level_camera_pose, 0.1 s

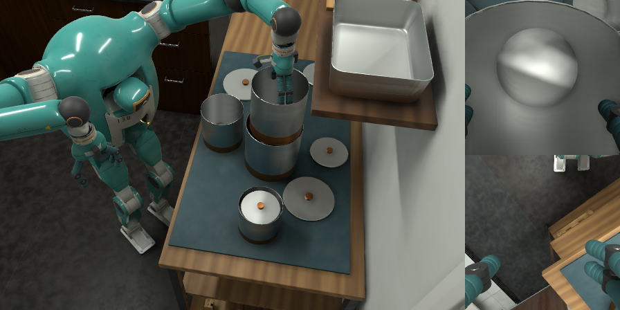R -365 938 668, 0 100 0, 69 0 73, 82, tips 0 -50 146, 12 49 147, -12 49 147. L 136 856 904, 1 100 3, -17 -3 98, 124, tips 0 65 148, 12 -76 146, -12 -77 146. Base. Camera 2051, 0 79 61, 100 0 0
R409735417500600500569500573082t500500500i500500500m500500500 L534714476501600503483497598124t500500500i500500500m500500500 B500500500

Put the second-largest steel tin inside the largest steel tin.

R409735417500600500569500573083t500499500 L534714476501600503483498598126t500527487i500475484m500480487
